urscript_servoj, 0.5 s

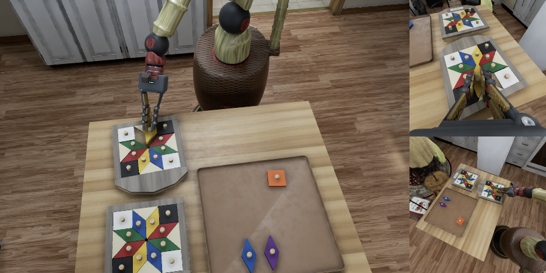R joints 39 -22 55 103 80 25 74, 531 -263 84, 71 -5 -70, -6 -100 1, 13. Torso joints 65. Base. Camera 1160 16 1025, -54 -7 -84, -11 99 -1
servoj([0.6892, -0.3838, 0.9660, 1.7894, 1.4015, 0.4333, 1.2834])
rq_move(231)
set_torso([0.065])
set_base([0.000, 0.000, 0.0000])

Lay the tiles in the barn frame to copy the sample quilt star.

servoj([0.6912, -0.3901, 0.9717, 1.7941, 1.4043, 0.4329, 1.2766])
rq_move(255)
